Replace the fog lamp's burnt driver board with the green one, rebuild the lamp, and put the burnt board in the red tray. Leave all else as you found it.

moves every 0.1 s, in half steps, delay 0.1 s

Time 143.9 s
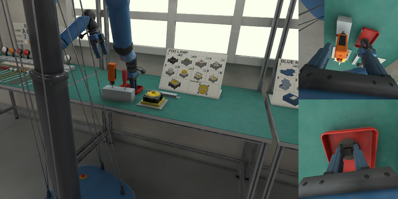C523 R476636613510599507468509406028e466548535 L430574589529596497527495596080e363557542

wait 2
R500488500
R500474500500500500540
R498452500500500500540
R500432500500500500540
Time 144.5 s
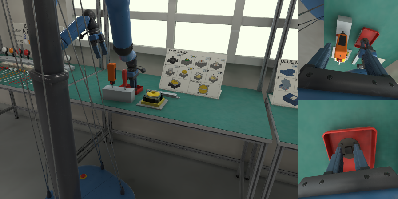C523 R476634613510599507468510406028e466549534 L430574589529596497527495596080e363557542

R500426500500500500540
R500428500500500500540
R500446500500500500534
R500468500
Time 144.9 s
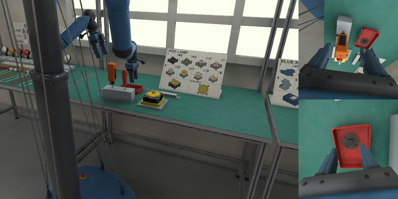C523 R476618613510599507468510406061e466551530 L430574589529596497527495596080e363557542

R500486500
R500494500
hold
hold
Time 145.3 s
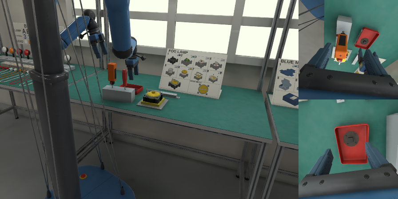C523 R476614613510599507468510406080e466551530 L430574589529596497527495596080e363557542

hold
R500500500
hold
hold
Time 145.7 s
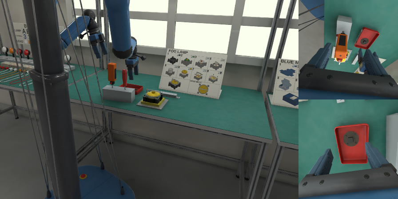C523 R476614613510599507468510406080e466551530 L430574589529596497527495596080e363557542

hold
hold
hold
hold
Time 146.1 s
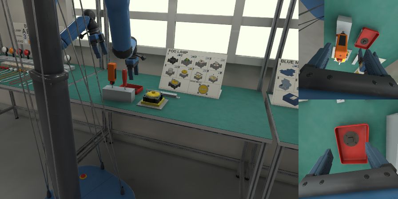C523 R476614613510599507468510406080e466551530 L430574589529596497527495596080e363557542

done
